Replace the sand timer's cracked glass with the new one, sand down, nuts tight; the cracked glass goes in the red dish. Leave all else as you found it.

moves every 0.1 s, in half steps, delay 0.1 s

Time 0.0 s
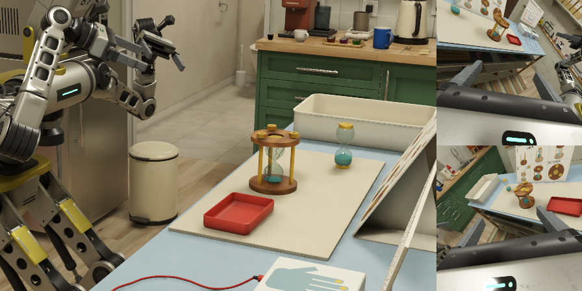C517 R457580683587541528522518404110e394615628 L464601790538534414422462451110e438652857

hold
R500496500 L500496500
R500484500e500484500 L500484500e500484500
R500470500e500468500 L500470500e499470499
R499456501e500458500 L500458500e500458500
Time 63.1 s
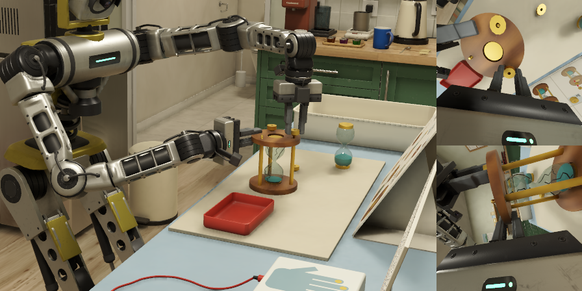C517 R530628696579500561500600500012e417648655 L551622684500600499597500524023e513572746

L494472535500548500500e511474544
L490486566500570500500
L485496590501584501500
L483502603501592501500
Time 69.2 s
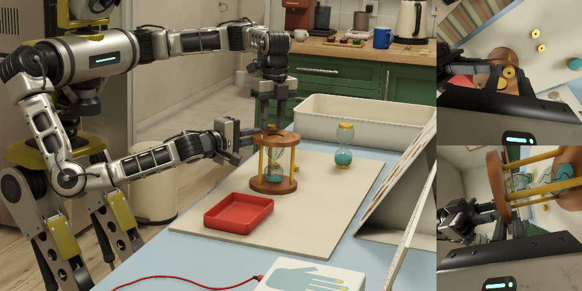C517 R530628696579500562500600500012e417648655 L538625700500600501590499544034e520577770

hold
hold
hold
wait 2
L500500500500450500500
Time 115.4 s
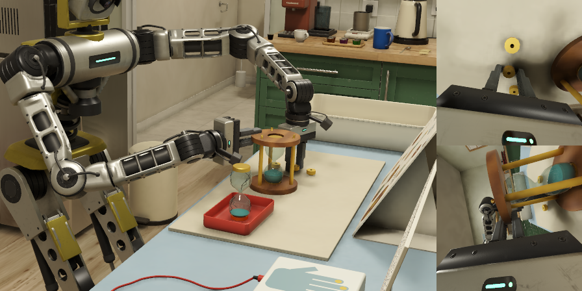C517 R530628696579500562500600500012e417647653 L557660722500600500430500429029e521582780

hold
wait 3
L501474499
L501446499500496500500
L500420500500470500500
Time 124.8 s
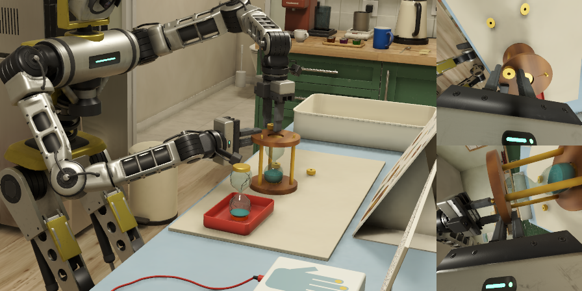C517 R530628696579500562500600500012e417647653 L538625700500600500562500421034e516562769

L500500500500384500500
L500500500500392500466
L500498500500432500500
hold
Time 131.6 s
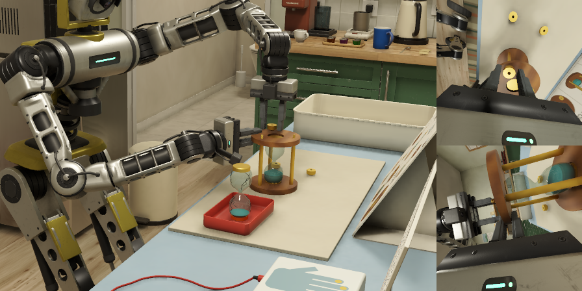C517 R530628696579500562500600500012e417647653 L538626700500600500596500474034e515560768

L500500500500474500500
L500500500500496500500
L500500500500508500500
L500500500500550500500
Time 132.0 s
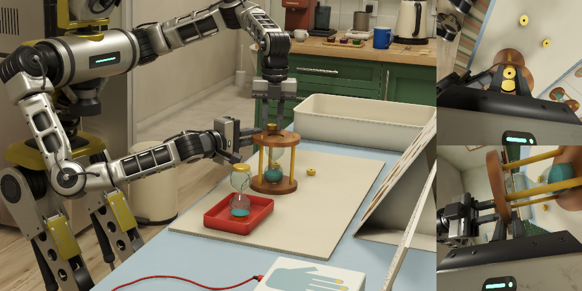C517 R530628696579500562500600500012e417647653 L538626700500600500600500494024e515559768

L500500500500594500500
L500500500500614500500e506510503
L500500500500618500500
L500500500500618500500
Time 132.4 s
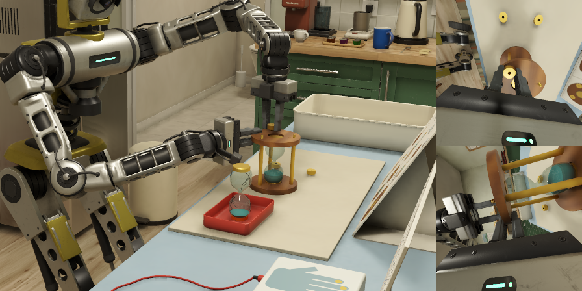C517 R530628696579500562500600500012e417647653 L538626700500600500573500432024e516561768

L500500500500618500500
L501500499500618500500
L501500499500618500500
L501500499500618500500
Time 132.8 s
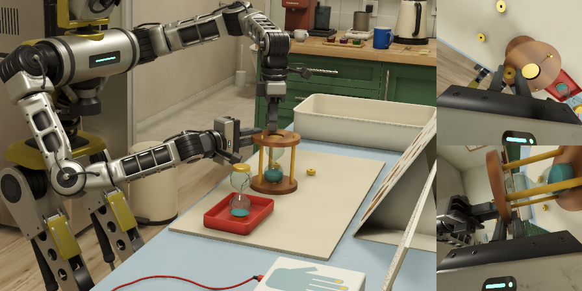C517 R530628696579500562500600500012e417647653 L538626700500600500492500400024e517565769

L501500499500618500500e501508501
L500500497499618501500
L500500497499618501500
L500500497500618500500
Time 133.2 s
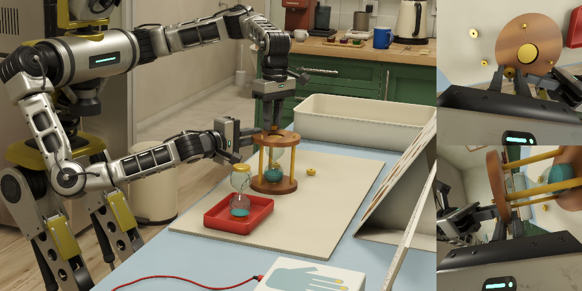C517 R530628696579500561500600500012e417647653 L538626701500600500418500443024e518567770

L500500497500618500500
L500502497499618501500e501506501
L500502497499618501500
L499500496499618501500
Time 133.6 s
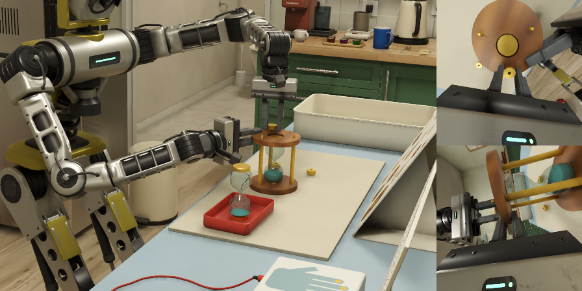C517 R530628696579500562500600500012e417647653 L538626701500600500404500528024e519570770

L497500497499618501500
L497500497499620501500
L499500499500620500500e501504499
L499500499500618500500
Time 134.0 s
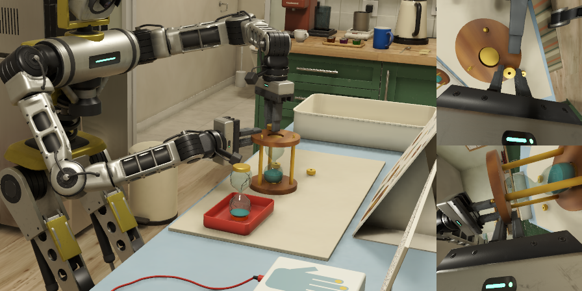C517 R530628696579500562500600500012e417647653 L538626700500600500462500593024e519572770

L499500499500618500500
L499500499500618500500
L499500499500618500500
L500500500500618500500
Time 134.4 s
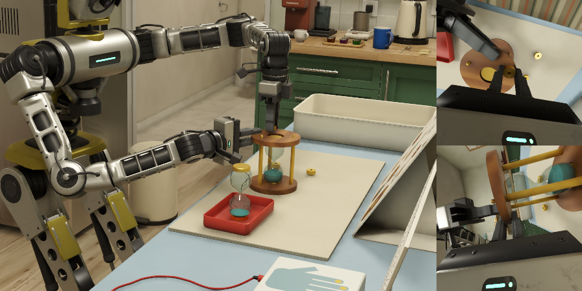C517 R530628696579500562500600500012e417647653 L538626700501600500548500588024e520574770

L500500500500610500500e500500500
L500500500500568500500
L500500500500524500500
hold
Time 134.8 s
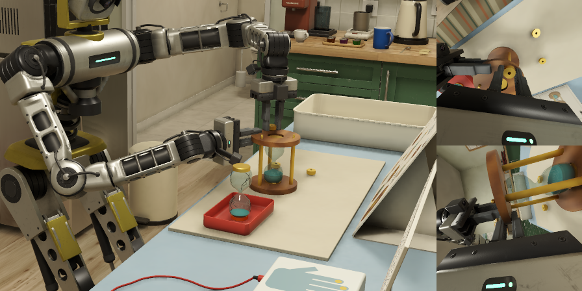C517 R530628696579500562500600500012e417647653 L538626700500600500591500542024e520574770

hold
L501500501500500500510
hold
hold
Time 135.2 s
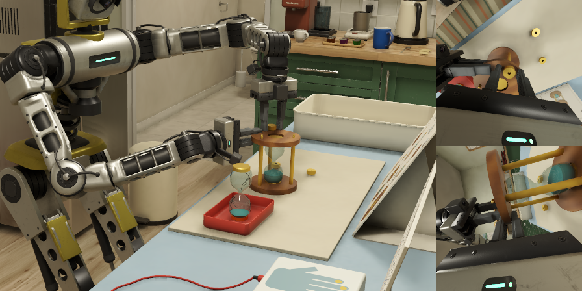C517 R530628696579500562500600500012e417647653 L538626700501600500591500541034e520574770

hold
L499500499500492500500
L499500499500452500500
L500500500500410500500
L500500500500392500500
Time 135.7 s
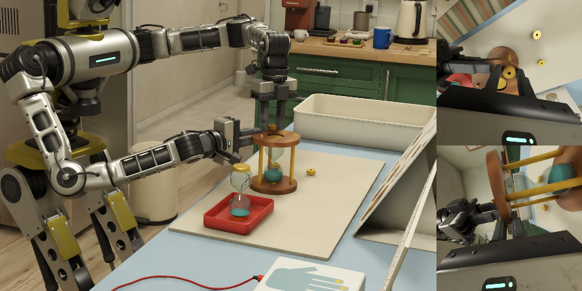C517 R530628696579500562500600500012e417647653 L538626700500600500584500555034e520574770

L500500500500388500500
L500500500500386500500e497488500
L500500500500386500500
L500498500500388500500
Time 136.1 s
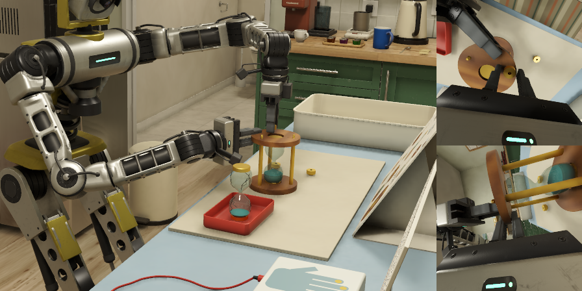C517 R530628696579500562500600500012e417647653 L538626700501600500515500599034e519573770

L500498500500388500500
L500500500500388500500
L500502500500388500500
L500500500500386500500e497486500
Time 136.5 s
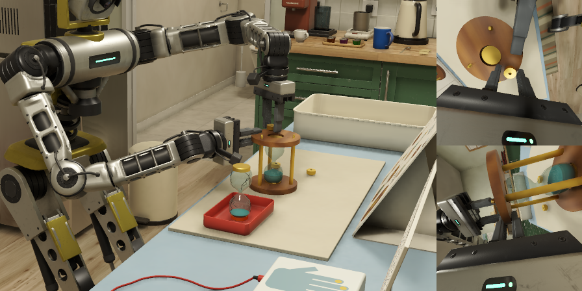C517 R530628696579500562500600500012e417647653 L538626700500600500436500577034e519571770

L500500500500386500500
L500500500499388499500
L500500500500388500500
L500498500500388500500
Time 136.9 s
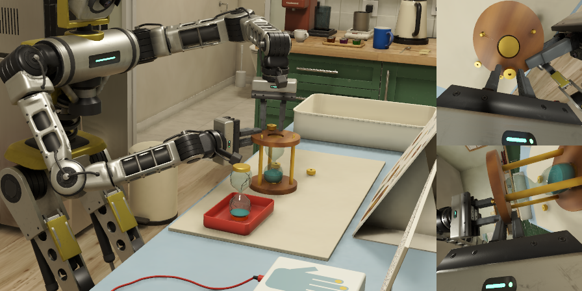C517 R530628696579500562500600500012e417647653 L538626700500600500400500502034e519569770

L500500500500388500500e496486498
L500500500500386500500
L500500500500386500500
L500500500500388500500
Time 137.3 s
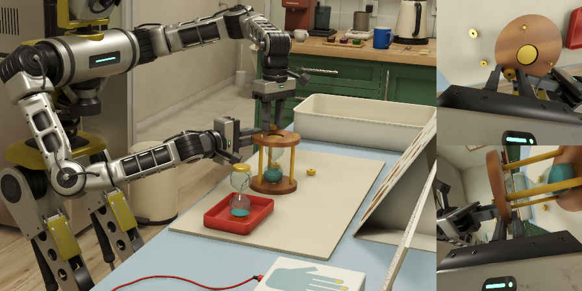C517 R530628696579500562500600500012e417647653 L538626700500600500433500426034e518567770

L499500501500388500500
L500500500500388500500e494484497
L500500500500388500500
L500498500500386500500
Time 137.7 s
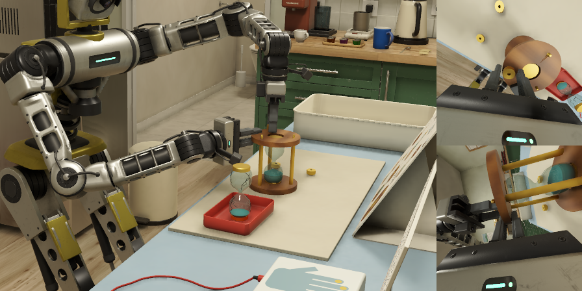C517 R530628696579500562500600500012e417647653 L538626700500600499511499401034e517564769

L500498500500386500500
L500500500501388501500
L500500500501396501466
L500500500500434500500
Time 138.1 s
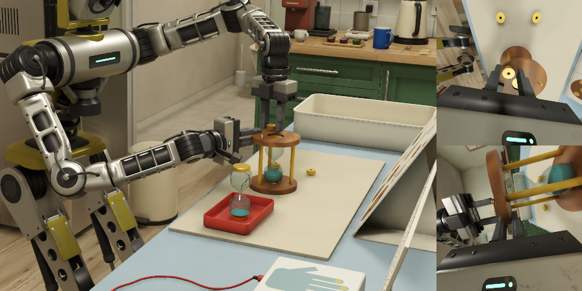C517 R530628696579500562500600500012e417647653 L538626700500600500582500443034e516562769

hold
hold
L500500497500508500500
L500500497500548500500e500500497
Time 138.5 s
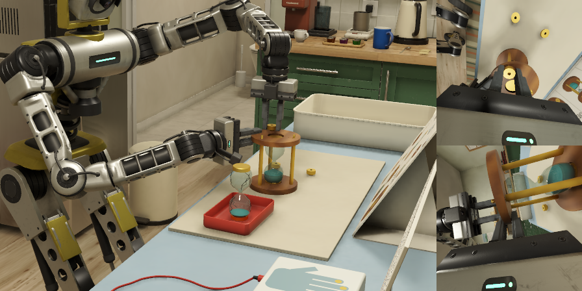C517 R530628696579500562500600500012e417647653 L538626700500600500595500470023e516561769

L500500497500590500500
L499502499500610500500
L500502500500614500500
L499502499500614500500
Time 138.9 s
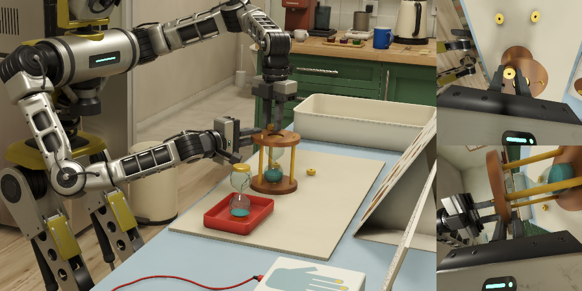C517 R530628696579500562500600500012e417647653 L538626700500600500565500424023e516562768

L499500499500614500500
L499500499499616501500
L500502500499616501500e503508503
L501500499500614500500
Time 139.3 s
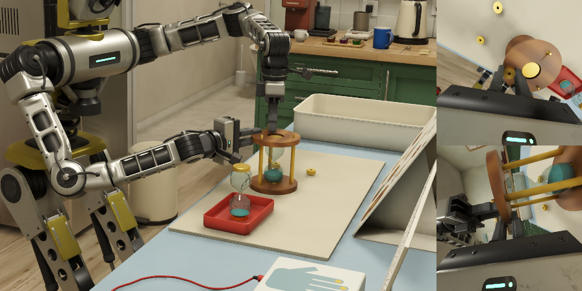C517 R530628696579500562500600500012e417647653 L538626700500600500485500401023e517566769

L500500497500612500500
L501500499499612501500
L500502500499614501500
L500500500499614501500
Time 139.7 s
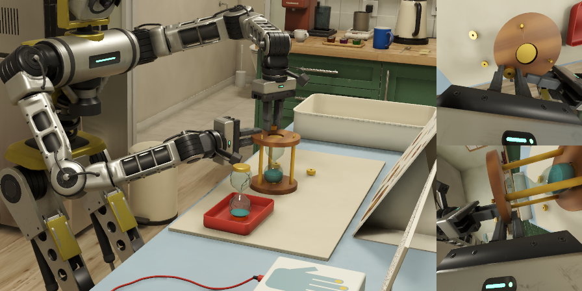C517 R530628696579500562500600500012e417647653 L538626700500600500416500446023e518568769

L500500500499614501500
L500500500500614500500e501504501
L500500500500614500500
L500500500500614500500
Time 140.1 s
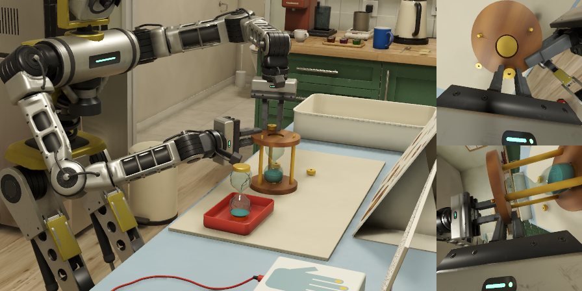C517 R530628696579500562500600500012e417647653 L538626700500600500404500528023e519570770

L500500500500614500500
L501500499500614500500
L501500499500614500500
L500502500500614500500e501506499
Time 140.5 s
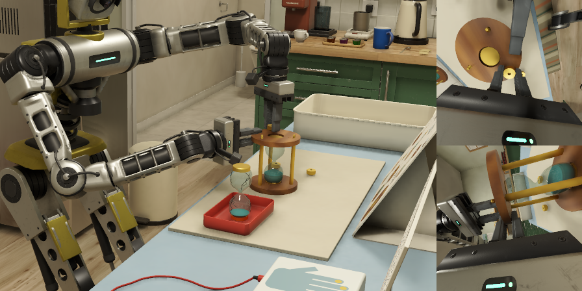C517 R530628696579500561500600500012e417647653 L538626700500600500458500591023e519572770

L500502500500614500500
L499500499500616500500
L499500499500616500500
L499500499500616500500e500500500
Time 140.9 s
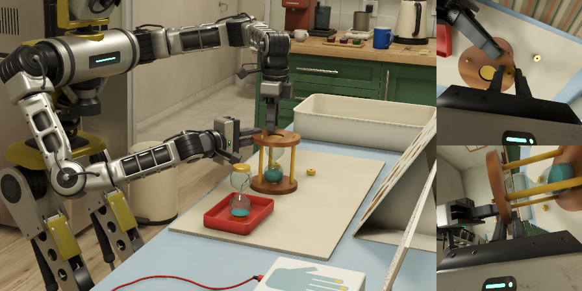C517 R530628696579500561500600500012e417647653 L538626700501600500540500592025e520574770

L500502500500606500500
L500500500500568500500
L500500500
hold
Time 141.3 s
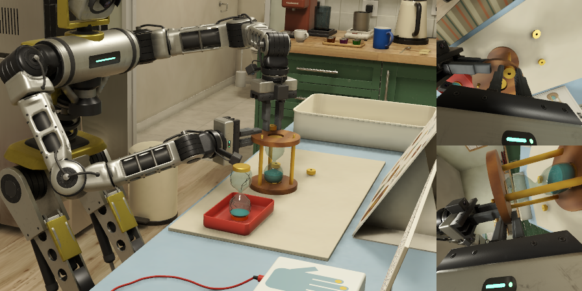C517 R530628696579500562500600500012e417647653 L538626700501600500590500543024e520574770

hold
L500500500500502500511
hold
hold
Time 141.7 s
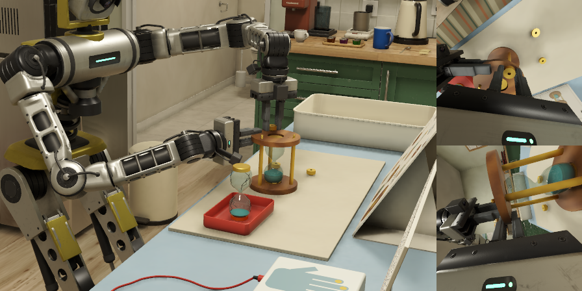C517 R530628696579500562500600500012e417647653 L538626700500600500591500541035e520575770

hold
L500490500500492500500
L500470500500482500500
L508458503500458500506
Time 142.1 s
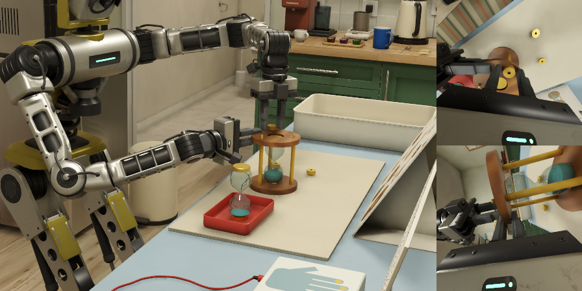C517 R530628696579500562500600500012e417647653 L538624700500600500589500545034e520574770

L526462511500426500500
L544476521500404500500
L558490528501398501500
L565500532500396500500
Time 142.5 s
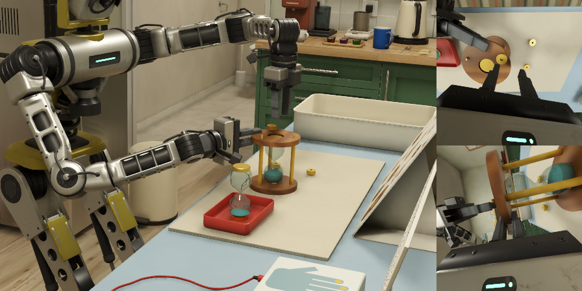C517 R530628696579500562500600500012e417647653 L545617704500600500550500587040e519571771

L567504531500396500500
L563510529500396500500e499498496
L554518526501396499500
L546526523501396499500
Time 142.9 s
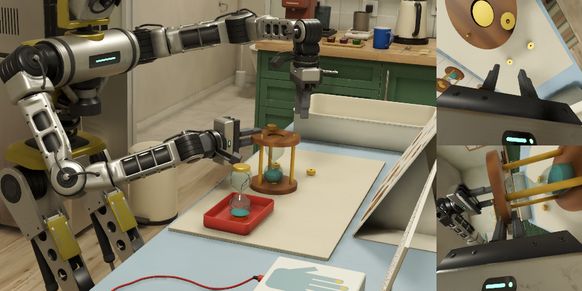C517 R530628696579500562500600500012e417647653 L559619710500600500473500596040e519571770

L536536518500396500500
L526546514499396499500
L518556508500396497500
L510566505501396499500
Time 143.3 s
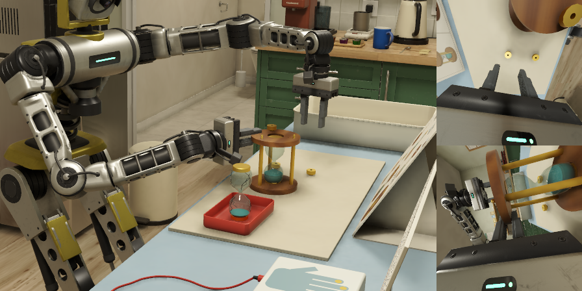C517 R530628696579500562500600500012e417647653 L566628714500600500413500549040e520574769

L504572502500396500500
L501574501500398500500
L500572500500402500500
L500562500499422499500
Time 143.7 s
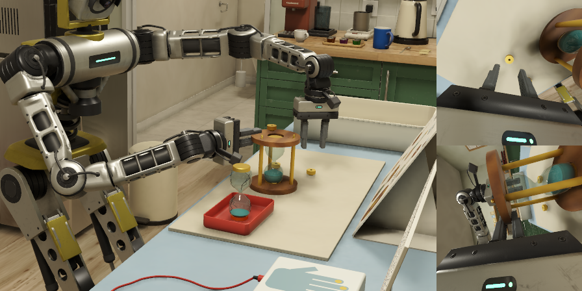C517 R530628696579500562500600500012e417647653 L567643714500600500404500473040e520581769

L500548500499456499500
L500530500500482500500
L499512499
L500502500
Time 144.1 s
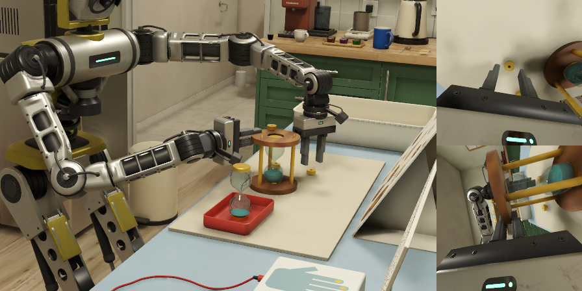C517 R530628696579500562500600500012e417647653 L567652714500600500416500446040e521586768

hold
hold
hold
L500516500e499500496
L500530500500500500494
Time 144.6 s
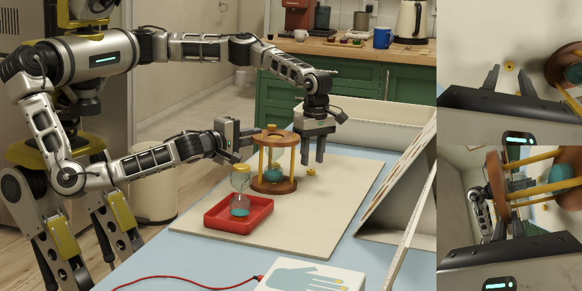C517 R530628696579500562500600500012e417647653 L567653714500600500416500446040e521586768

L500532500
L499526499
L499516499
hold
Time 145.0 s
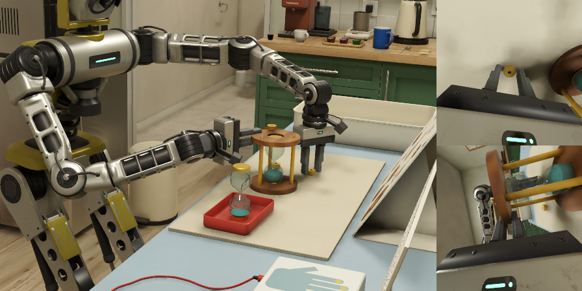C517 R530628696579500562500600500012e417647653 L567659714500600500416500446034e521588767

hold
L500500500500500500466
hold
hold
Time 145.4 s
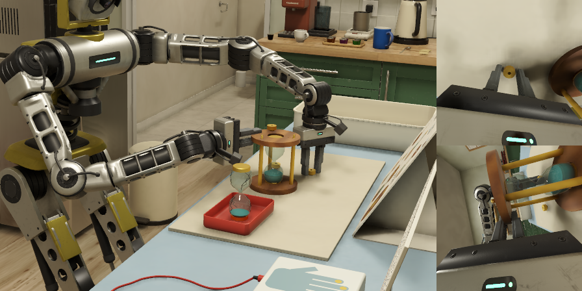C517 R530628696579500562500600500012e417647653 L567660714500600500416500446024e520589767

hold
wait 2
L500474500
L500446500500494500500
L500420500500468500500
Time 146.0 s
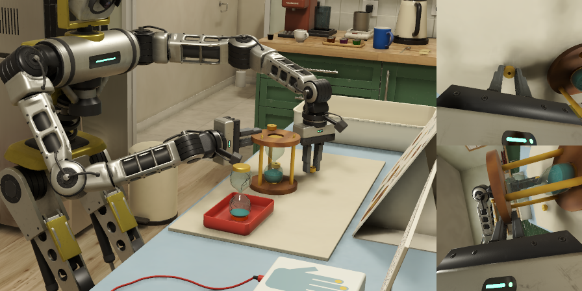C517 R530628696579500562500600500012e417647653 L567656714500600500416500446024e521588767

L500406500500436500500
L500400500500410500500
L500404500500396500500
L497410494501390501500
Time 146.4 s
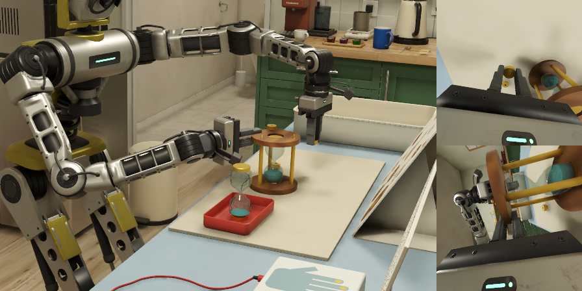C517 R530628696579500562500600500012e417647653 L567636714501600500455500411024e520578769

L492416488501390501500
L487432477500390500500
L480448464500388500500
L472468447501388501500
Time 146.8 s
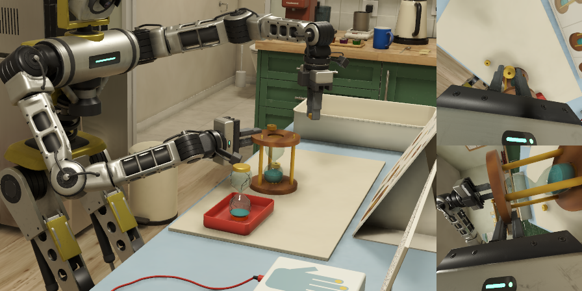C517 R530628696579500562500600500012e417647653 L565619710500600500536499407024e518570766

L464484432500390500500e485482448
L459498423500390500500e482486443
L456506421500392500500
L459512426500404500500
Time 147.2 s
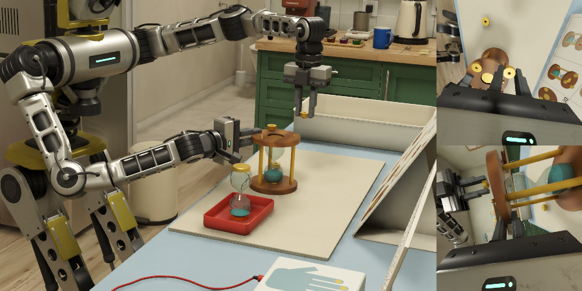C517 R530628696579500562500600500012e417647653 L557616695500600500593500464024e515566755

L467518441500422500500
L480524464500452500500
L491528484500478500500
L499518496
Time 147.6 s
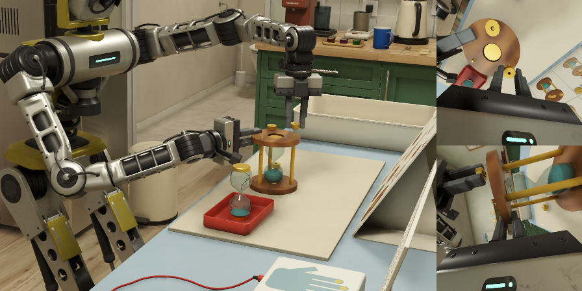C517 R530628696579500562500600500012e417647653 L551620684500600500599500512024e511568745

hold
hold
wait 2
L499500501
L500502503500498500500
